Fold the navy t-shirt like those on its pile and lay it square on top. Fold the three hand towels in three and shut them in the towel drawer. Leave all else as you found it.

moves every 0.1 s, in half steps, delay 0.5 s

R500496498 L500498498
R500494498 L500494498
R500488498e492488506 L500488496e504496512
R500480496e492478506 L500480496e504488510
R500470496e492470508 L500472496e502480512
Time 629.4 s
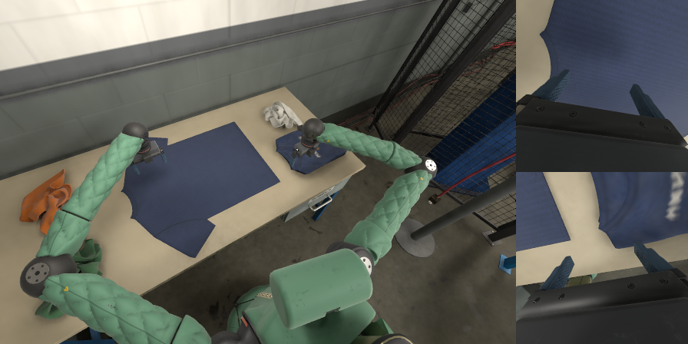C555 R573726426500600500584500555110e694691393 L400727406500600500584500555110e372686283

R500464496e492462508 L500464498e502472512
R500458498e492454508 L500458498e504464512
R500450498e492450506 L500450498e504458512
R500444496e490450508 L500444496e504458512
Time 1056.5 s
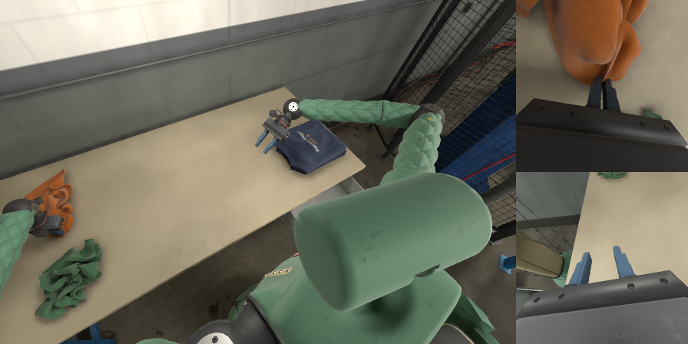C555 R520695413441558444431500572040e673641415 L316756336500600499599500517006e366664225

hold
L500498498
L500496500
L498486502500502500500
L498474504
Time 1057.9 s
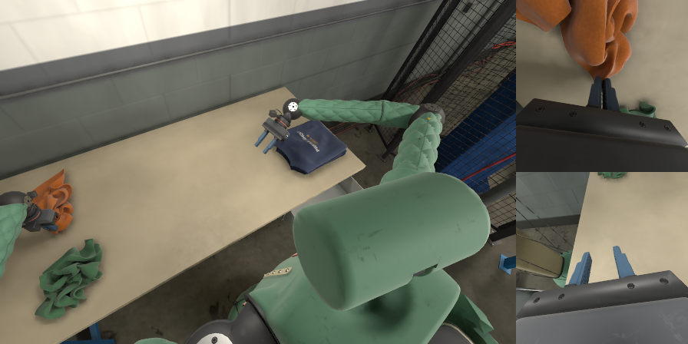C555 R519695413441558444431500572040e674641415 L314746339500600499599500513004e365661226

L505402520500510500500
L509404518502512502500
L513404520504514504500
L515400520506516506500e497470516
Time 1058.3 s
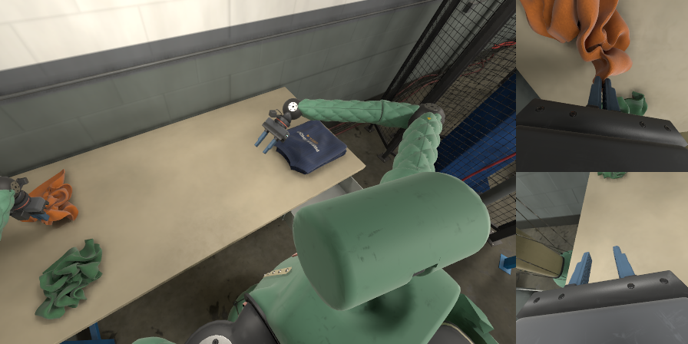C555 R519695413441558444431500572040e674641415 L314732343500600500600500509004e364655228

L517400519506516506500
L521396521506516506500
L523398523506516506500
L525402523506516506500
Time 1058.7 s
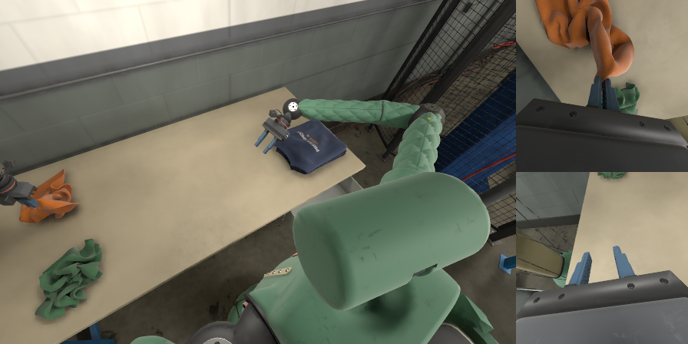C555 R519695413441558444431500572040e674641415 L314709348499600501600501501004e363649229

L527400525506516506500e497470532
L531404525504516506500e499470530
L533406527506518506500e499474532
L535410527506516506500e499476536
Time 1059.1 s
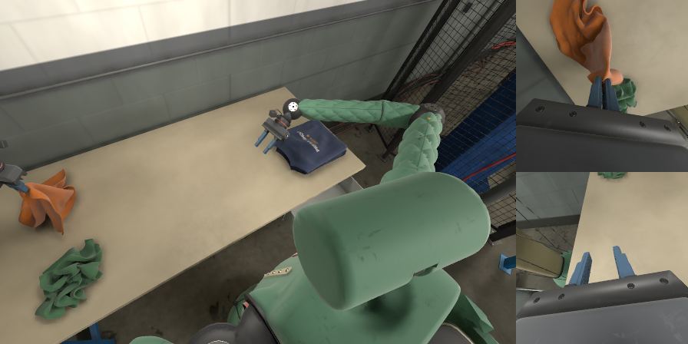C555 R519695413441558444431500572040e674641415 L318688353495600505599505490004e362642230

L537414527506516506500e501478536
L539418527506516506500e501478534
L541426525504516506500e501480536
L547428524504518508500e501480536
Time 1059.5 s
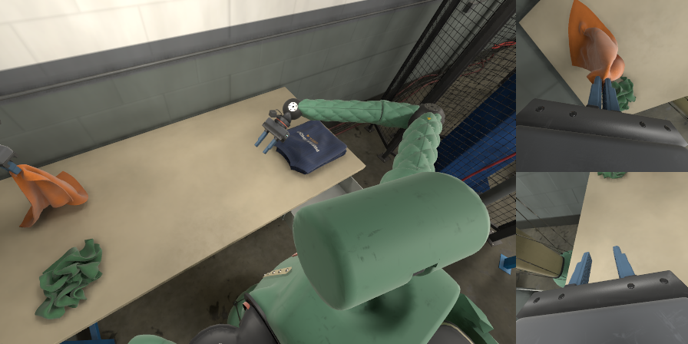C555 R519695413441558444431500572040e674641415 L323668358492599510597510479004e362636232

L553428526504518510500e501474538
Re486508508 L559432522504518510500
L565432522504518508500e503480536
L542458513502512504500
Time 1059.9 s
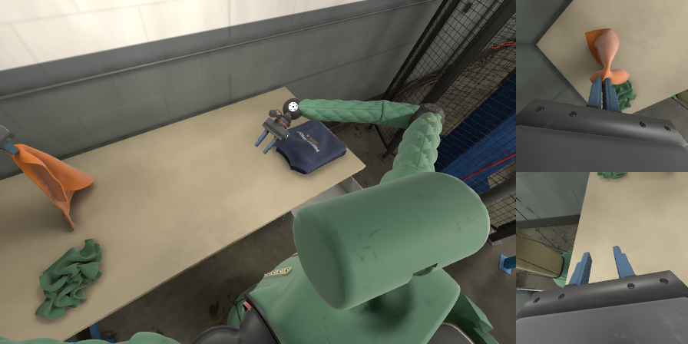C555 R519695413441558444431500572040e674641415 L330650364489598516594515469004e362630236

hold
hold
hold
hold
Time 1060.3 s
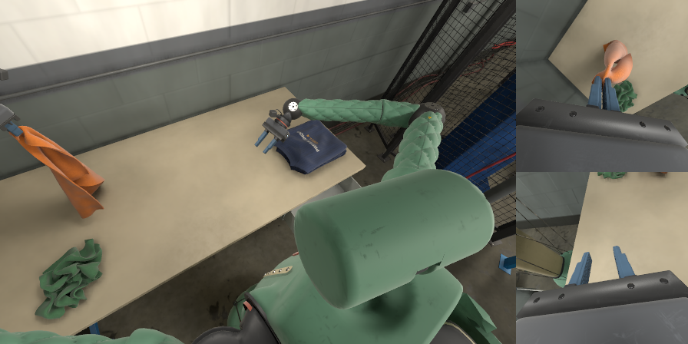C555 R519694413441558444431500572040e674640415 L341635370485597520588522458004e362625240

hold
L502496496
hold
hold
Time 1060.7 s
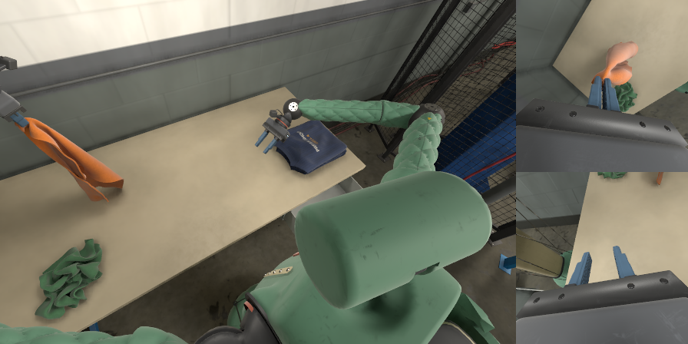C555 R520695414441558444431500572040e674641415 L347630372485596522585524454004e362623242

L500498496
hold
hold
hold
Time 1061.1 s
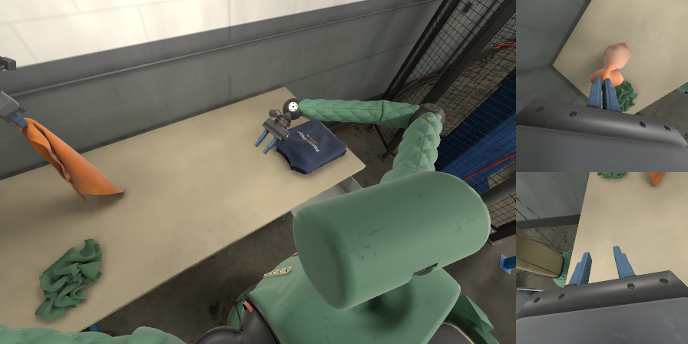C555 R519695413441558444431500572040e674641415 L346631372485596522585524454004e362623242

L536470507500508504500
L571442518502516508500
L591432521504518510500
L595440521504518510500e505478538
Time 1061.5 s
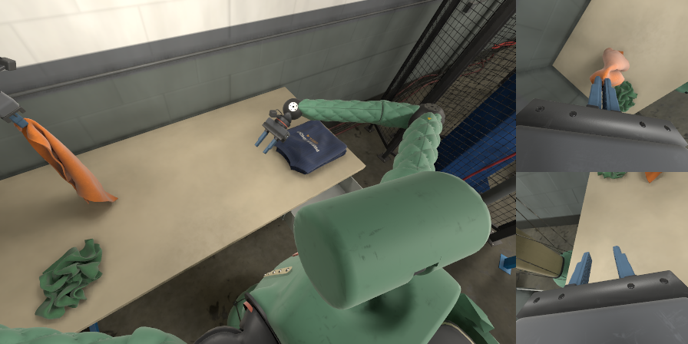C555 R520695413441558444431500572040e674641415 L346631372485596522585524454004e362623241

L595448519502520510500e507474544
L593456517502520508500e507480544
L589468515502518508500e507486544
L590476513504518508500e505492538
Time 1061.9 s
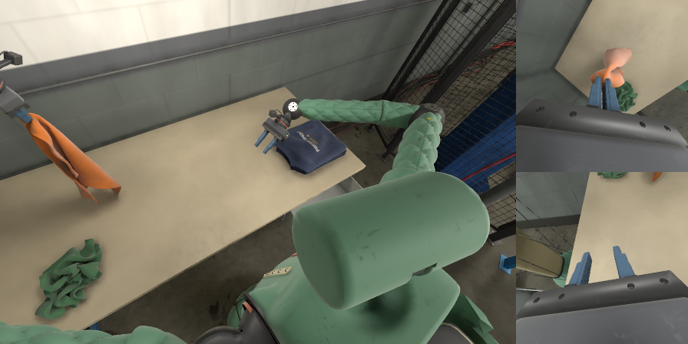C555 R519695413441558444431500572040e674641415 L351627373484596523583525451004e362621244

L590488509504516508500e505496536
L594494505502512506500e507494540
L598496501502510506500e509494544
L606496498502508506500e509492544
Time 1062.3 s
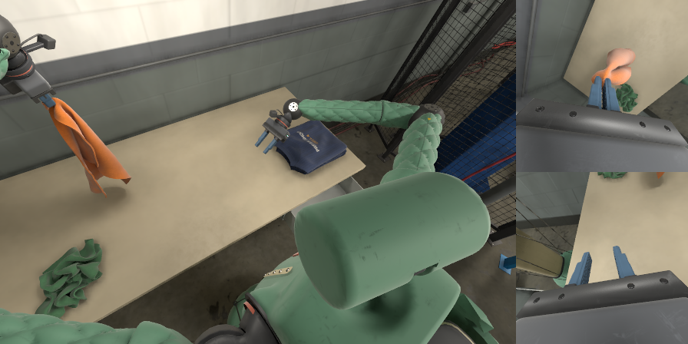C555 R520695413441558444431500572040e674641415 L373615378480594528573533440004e364616250

L608498494502508504500e509490542
L612498490502508504500
L612496486502508506500e513470540
L606496486502508506500e517454535
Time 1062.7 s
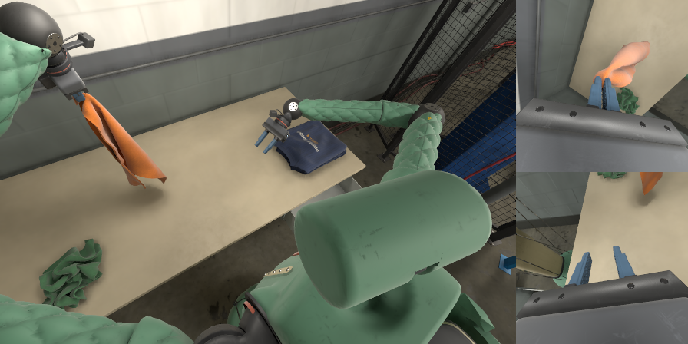C555 R520695413441558444431500572040e674641415 L393612381478592532564538433004e365613256

L600496485502508504500e517462537
L590498487502510504500e517478543
L574498489502508504500
L564502492502508504500
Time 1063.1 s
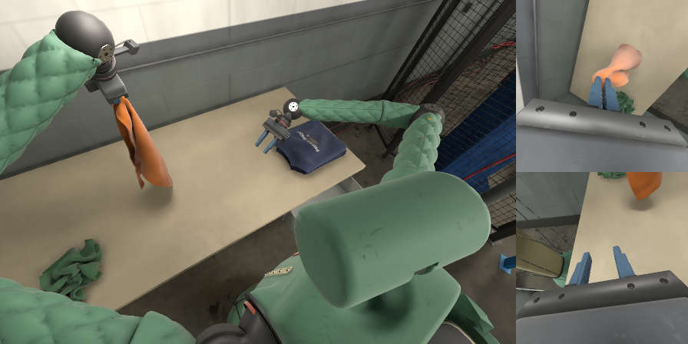C555 R520695414441558444431500572040e674641415 L416612381476591534558542430004e367610264

L550518494
L542538495
L530556495
L524566495
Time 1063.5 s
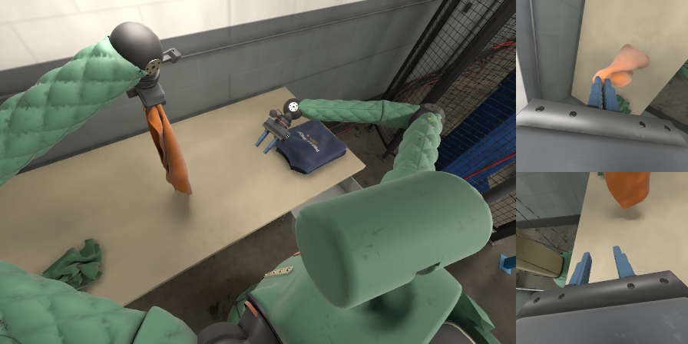C555 R520695413441558444431500572040e674641415 L438612378474589537552545428004e370601270

L518564497
L514560498
L510546496
L508538496e500518508
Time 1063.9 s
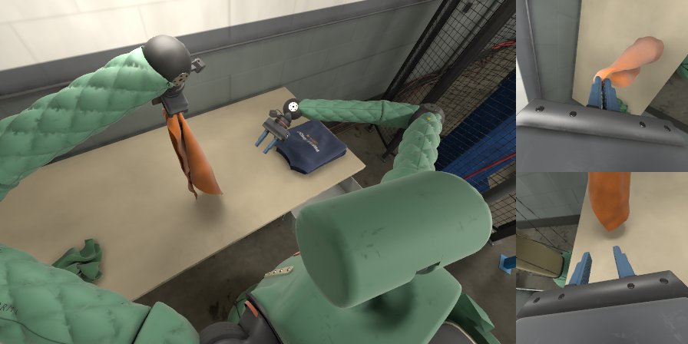C555 R520695414441558444431500572040e673641415 L449616378474588539549547427004e372601277

L504522496e500512506
L502510496
L500504496
hold
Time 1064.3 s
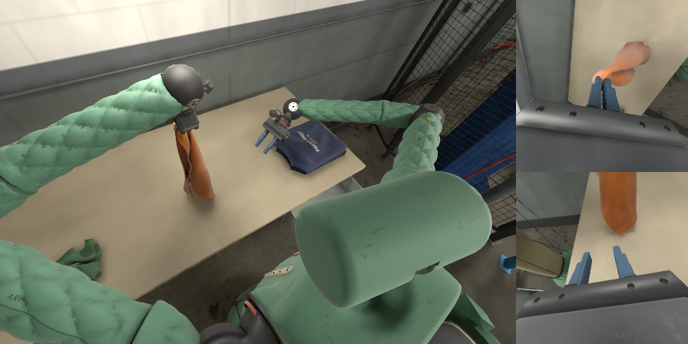C555 R520695414441558444431500572040e673641415 L453629378474589539549547427004e372608280

hold
hold
hold
hold
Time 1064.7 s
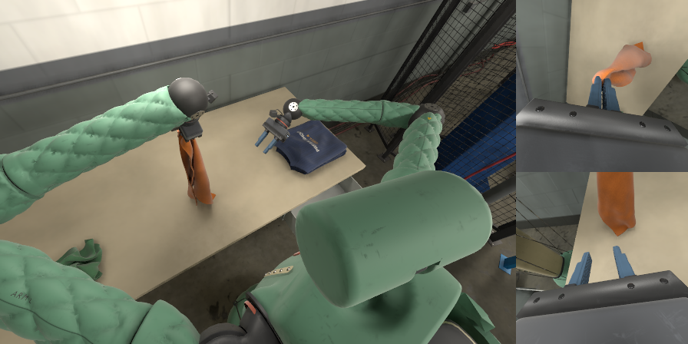C555 R520695414441558444431500572040e673641415 L455636378474588539549547427004e372610280

hold
hold
hold
hold
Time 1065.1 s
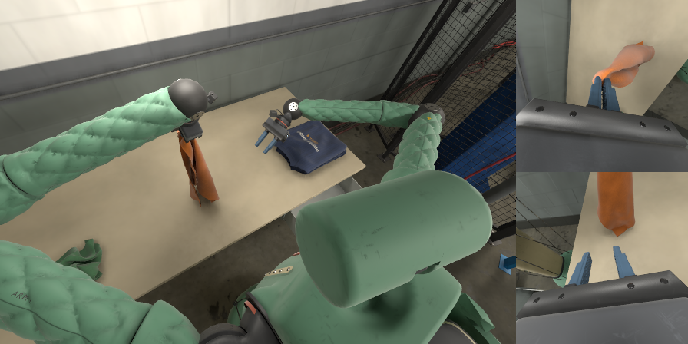C555 R520695414441558444431500572040e673641415 L454637378474589539549547427004e371611280

hold
hold
hold
hold
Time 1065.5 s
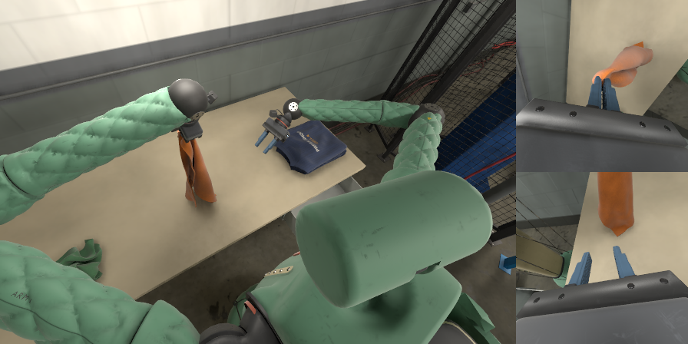C555 R520695414441558444431500572040e673641415 L454637378474589539549547426004e371611280

hold
hold
hold
hold
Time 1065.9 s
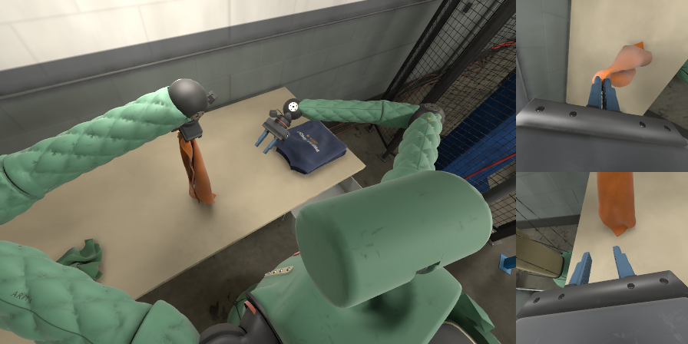C555 R520695414441558444431500572040e673641415 L454637378474589539549547426004e371611280

hold
hold
hold
hold
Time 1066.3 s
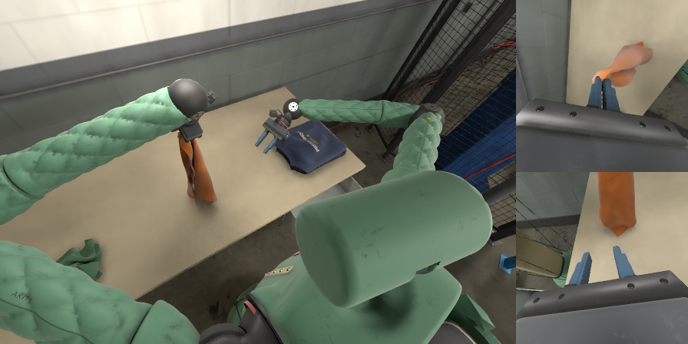C555 R520695414441558444431500572040e673641415 L454637378474589539549547426004e371611280

hold
hold
hold
hold
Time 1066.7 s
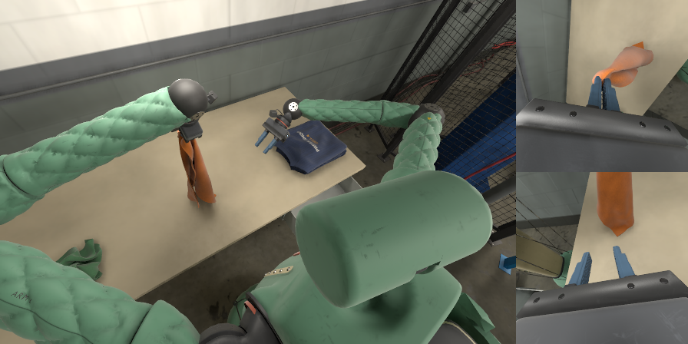C555 R520695414441558444431500572040e673641415 L454637378474589539549547426004e371611280

hold
hold
hold
hold
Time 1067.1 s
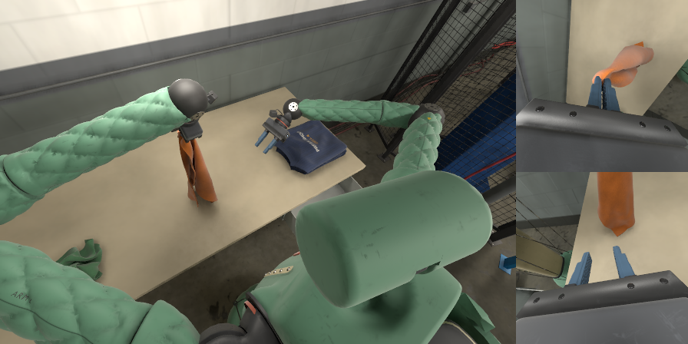C555 R520695414441558444431500572040e673641415 L454637378474589539549547426004e371611280

hold
hold
hold
hold
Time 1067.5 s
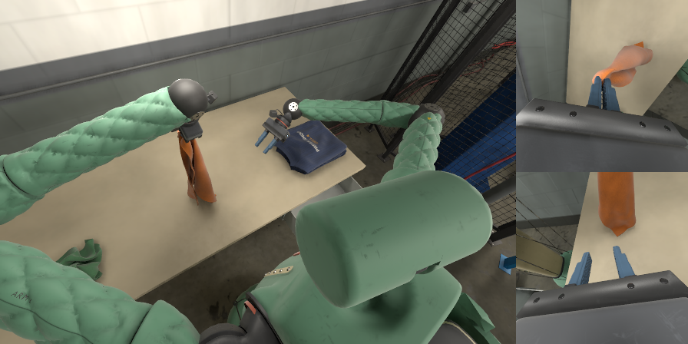C555 R520695414441558444431500572040e673641415 L454637378474589539549547426004e371611280

hold
hold
hold
hold
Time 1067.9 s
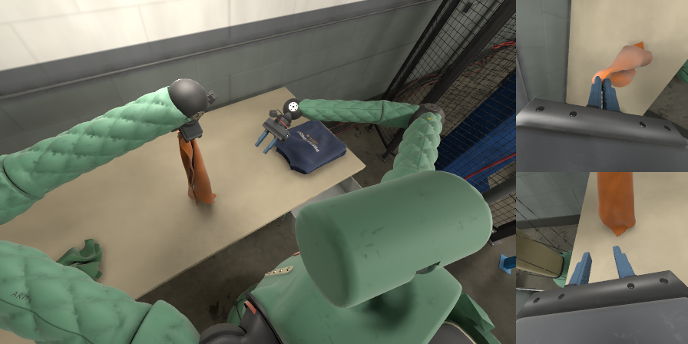C555 R520695414441558444431500572040e673641415 L454637378474589539549547426004e371611280

hold
hold
hold
hold
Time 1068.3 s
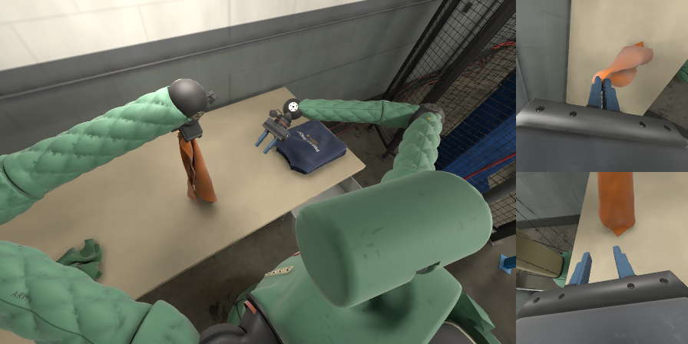C555 R520695414441558444431500572040e673641415 L454637378474589539549547426004e371611280

hold
hold
hold
hold
